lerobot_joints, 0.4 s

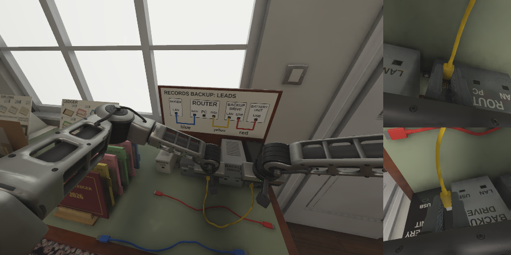R joints 107 23 -125 104 -105 53 -101, 484 -77 110, 36 6 -93, -16 99 0, 15. L joints 89 21 -115 93 -117 64 -89, 512 87 49, 38 6 -92, -15 99 1, 15. Torso joints 382. Base. Camera 124 30 521, 82 29 -50, 33 -94 0
{"right_j1.pos": 107.1, "right_j2.pos": 22.8, "right_j3.pos": -125.1, "right_j4.pos": 104.4, "right_j5.pos": -104.8, "right_j6.pos": 52.6, "right_j7.pos": -101.2, "right_grip.pos": 14, "left_j1.pos": 89.4, "left_j2.pos": 21.5, "left_j3.pos": -115.1, "left_j4.pos": 92.6, "left_j5.pos": -116.9, "left_j6.pos": 63.6, "left_j7.pos": -88.9, "left_grip.pos": 14, "t1.pos": 382.3, "forward.pos": 0.0, "left.pos": 0.0, "turn_left.pos": 0.0}

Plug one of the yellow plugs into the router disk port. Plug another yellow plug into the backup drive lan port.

{"right_j1.pos": 106.9, "right_j2.pos": 22.7, "right_j3.pos": -125.1, "right_j4.pos": 103.9, "right_j5.pos": -104.5, "right_j6.pos": 52.5, "right_j7.pos": -101.7, "right_grip.pos": 0, "left_j1.pos": 89.3, "left_j2.pos": 21.1, "left_j3.pos": -114.9, "left_j4.pos": 90.5, "left_j5.pos": -117.5, "left_j6.pos": 62.7, "left_j7.pos": -89.8, "left_grip.pos": 0, "t1.pos": 382.2, "forward.pos": 0.2, "left.pos": 0.0, "turn_left.pos": 0.0}
